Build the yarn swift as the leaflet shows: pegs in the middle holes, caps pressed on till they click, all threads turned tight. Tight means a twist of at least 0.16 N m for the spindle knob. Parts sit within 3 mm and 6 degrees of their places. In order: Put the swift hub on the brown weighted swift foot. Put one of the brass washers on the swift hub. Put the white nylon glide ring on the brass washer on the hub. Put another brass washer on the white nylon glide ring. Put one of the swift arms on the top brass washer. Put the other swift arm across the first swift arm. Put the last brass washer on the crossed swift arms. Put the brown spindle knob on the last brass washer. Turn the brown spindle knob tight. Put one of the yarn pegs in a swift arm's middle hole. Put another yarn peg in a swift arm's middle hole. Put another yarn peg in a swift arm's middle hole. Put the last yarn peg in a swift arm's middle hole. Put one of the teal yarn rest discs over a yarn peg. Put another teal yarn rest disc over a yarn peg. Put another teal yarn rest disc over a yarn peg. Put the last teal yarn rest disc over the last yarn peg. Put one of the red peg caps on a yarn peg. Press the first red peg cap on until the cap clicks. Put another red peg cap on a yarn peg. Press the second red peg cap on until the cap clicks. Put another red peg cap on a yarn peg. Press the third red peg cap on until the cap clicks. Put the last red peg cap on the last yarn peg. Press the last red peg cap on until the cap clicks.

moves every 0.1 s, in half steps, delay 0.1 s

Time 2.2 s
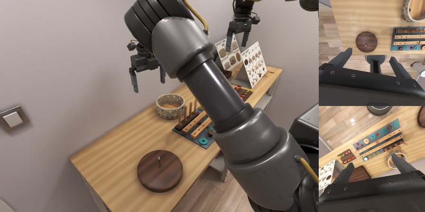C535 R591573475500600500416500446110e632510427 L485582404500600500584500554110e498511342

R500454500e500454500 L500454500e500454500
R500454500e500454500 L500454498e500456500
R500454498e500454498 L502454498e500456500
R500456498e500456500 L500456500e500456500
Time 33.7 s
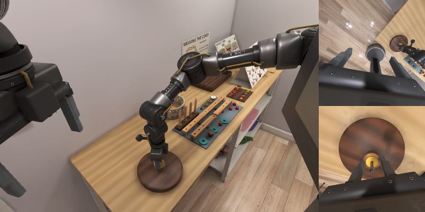C535 R489673381501600500512500599049e528571415 L454554298500600500527500596110e505484259

R502422504500502500500
R509408511500504500500
R531424536500510502500
R555456566500518504500
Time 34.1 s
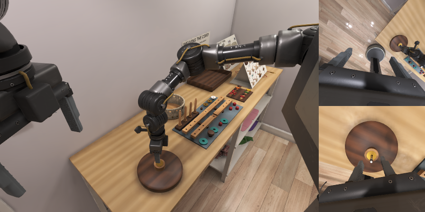C535 R491658382500600500514500599049e529560424 L454554298500600500527500596110e505484259

R570488585502522504500
R574504590502524504500e564496591
R576512588502524504500
R574512586502524504500
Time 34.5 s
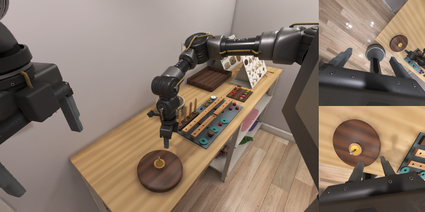C535 R504655399496600501529500596049e542559443 L454554298500600500527500596110e505483259

R574512588502524502500
R574510588502524504500
R576512590502524504500
R574512590502524504500
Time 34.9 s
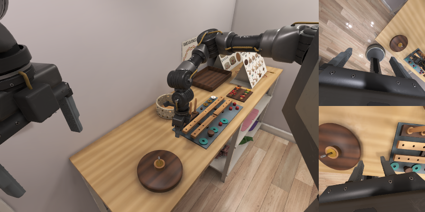C535 R520657417493600503545500589049e560560459 L454554298500600500527500596110e505484259

R572512589504522504500e590492553
R572510589504522504500
R572510589504524504500
R574510592504524502500
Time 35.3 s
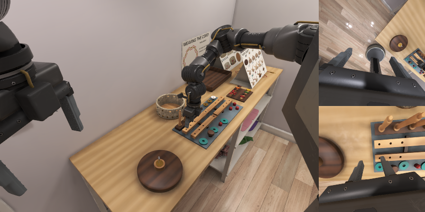C535 R534660436491599506559500581049e580559470 L454554298500600500527500596110e505483259

R571510593504522502500
R569512593504524504500
R569512595504524504500
R567510595504522504500
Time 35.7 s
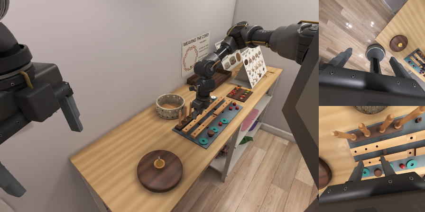C535 R549662455490599510572500569049e601558475 L454554298500600500527500596110e505483259

R565508595504522502500
R563508595504522502500
R563508597504522502500
R563510599504522502500
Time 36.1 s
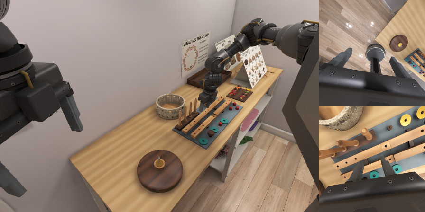C535 R562664475490599514582500557049e616555476 L454554298500600500527500596110e505483259

R561510599506522502500
R561510601506522502500
R557508600506520502500
R555508600504520502500
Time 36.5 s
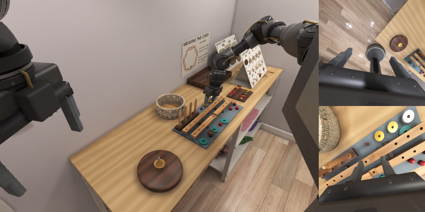C535 R574666496491598519590500544049e624554475 L454554298500600500527500596110e505483259

R553508604504520502500
R549508604504520502500
R545508601506518500500e478510502
R541506595506516500500
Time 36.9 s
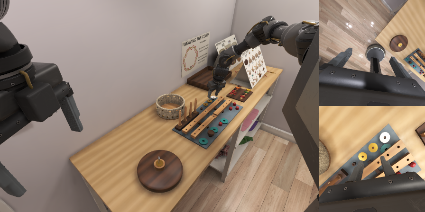C535 R585668517493597522595500530049e623555475 L454554298500600500527500596110e505483259

R528502578504512500500
R522502556502510500500
R508502529
R505500510502502500500
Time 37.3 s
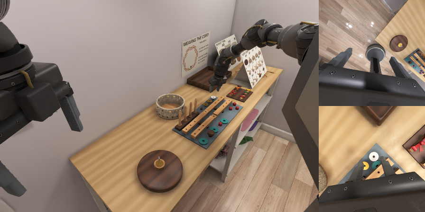C535 R590669532494597524597500522049e618559475 L454554298500600500527500596110e505484259

hold
hold
R498522498500504500500
R500544500500510500500
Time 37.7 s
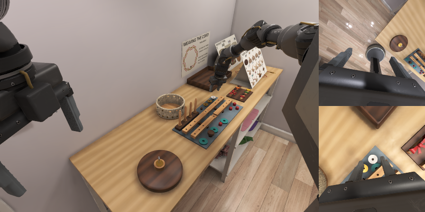C535 R591669532494597525598500522049e617560475 L454554298500600500527500596110e505483259

R500558500
R500554502500506500500
R500542500
R500528498
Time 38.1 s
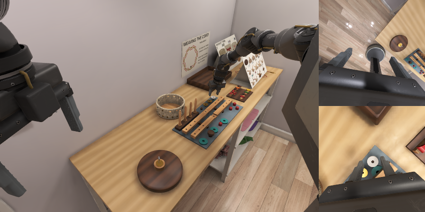C535 R590681532496597525599500517049e611569473 L454554298500600500527500596110e505484259

hold
hold
hold
R500500500
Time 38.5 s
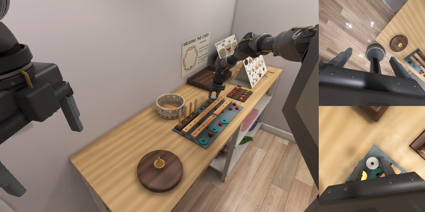C535 R590683532496597525599500517049e610570473 L454554298500600500527500596110e505484259

hold
R500500500500500500460
R500500500500500500460
R500500498500500500460
R500500498500500500462
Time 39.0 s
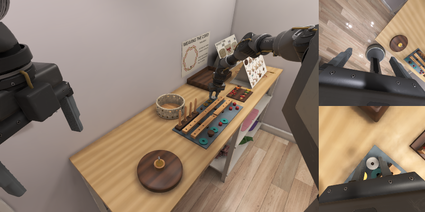C535 R590683532496597525599500517035e610570473 L454554298500600500527500596110e505484259

hold
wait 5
R500480500
R500460494
R500450466500498500500
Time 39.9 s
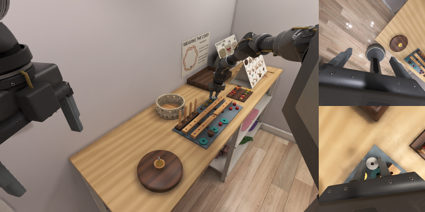C535 R590681532496597525599500517034e612567474 L454554298500600500527500596110e505484259

R499454432500496500500
R485462409500492500500
R465470397500486500500
R445480398498482500500
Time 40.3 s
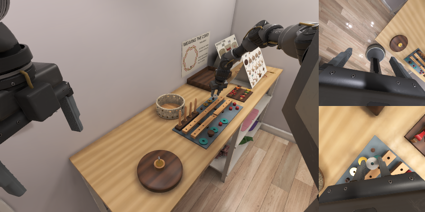C535 R589672518495596526598500520034e624556475 L455554298500600500527500596110e505484259

R433486401498480500500
R429490405498478500500
R431490403500478500500e474498504
R431488403500478500500
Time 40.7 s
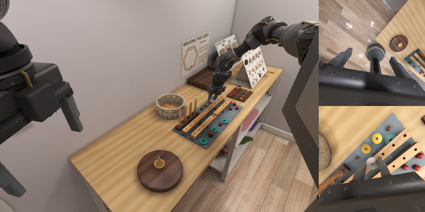C535 R575669498491597524594500535034e622555476 L454554298500600500527500596110e505484259

R431486405500478500500
R433488403498478500500
R431488403498478500500
R431490405500478500500
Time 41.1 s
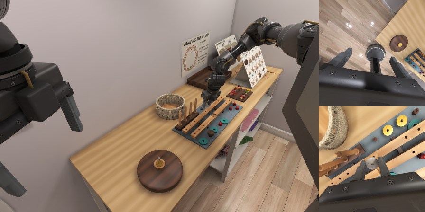C535 R562666478487597522587500549034e613557476 L454554298500600500527500596110e505484259

R431488405500478500500
R433488403500478500500
R433488405498480500500e411512486
R431488403500478500500
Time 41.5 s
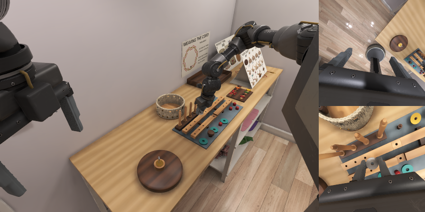C535 R548664458484597520579500562034e597560474 L454554298500600500527500596110e505484259

R431486405500478500500
R433488403500478498500
R433488403500480498500
R433488403500480500500
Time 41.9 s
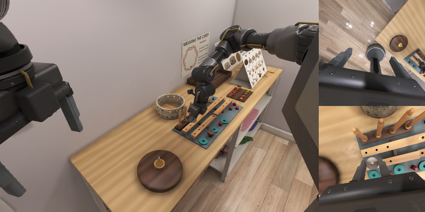C535 R534661438481597517568500573034e576563467 L454554298500600500527500596110e505484259

R433488405500478500500e401502451
R433488403500478500500e402498445
R433486405500478500500e406498437
R433486403498478500500
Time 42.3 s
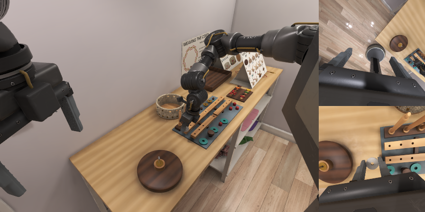C535 R520659419479597514556500583034e556563456 L454554298500600500527500596110e505484259

R431486403500478500500
R433488405500480500500
R433488405500480500500
R435488407500478500500
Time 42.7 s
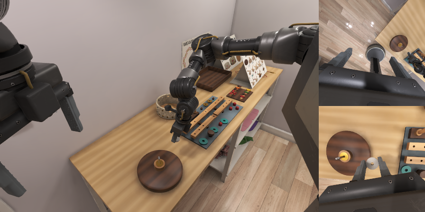C535 R506656399477597511543500590034e540563440 L454554298500600500527500596110e505484259

R440488411500480502500e445492426
R453490428498484502500
R467492452500488500500
R482496475500494500500
